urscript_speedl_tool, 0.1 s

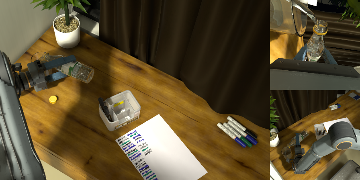R -166 1236 957, 90 -1 44, -1 -100 0, 61. Camera 1362, 5 82 56, 100 -6 0

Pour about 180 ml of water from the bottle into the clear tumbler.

speedl(in_tool([0.000, 0.007, 0.000, -0.05, 0.00, -0.04]), a=5)
rq_move(164)
